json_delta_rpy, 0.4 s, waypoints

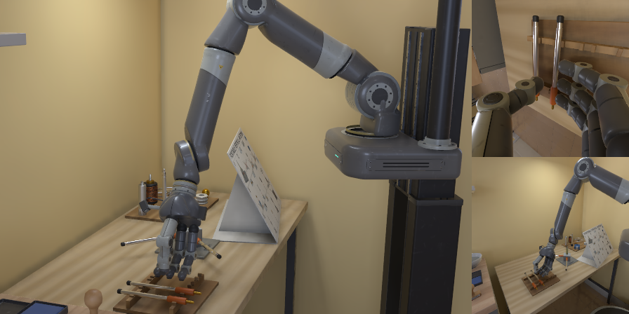R 581 226 77, 20 52 -83, -30 -78 -56, 19, tips 0 -22 176, 30 20 178, 0 20 178, -30 20 178. Base. Camera 546 1617 656, -8 -97 -22, -100 8 2

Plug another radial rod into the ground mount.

{"arm": {"position": {"x": 4.7, "y": 9.7, "z": -34.9}, "rotation": {"roll": 0.2, "pitch": -0.5, "yaw": 0.1}, "grip": 0.06, "thumb": {"thumb_x": 0.0, "thumb_y": 5.0, "thumb_z": 0.0}, "index": {"index_x": 0.0, "index_y": -5.0, "index_z": 0.0}, "middle": {"middle_x": 0.0, "middle_y": -5.0, "middle_z": 0.0}, "ring": {"ring_x": 0.0, "ring_y": -6.0, "ring_z": 0.0}}}
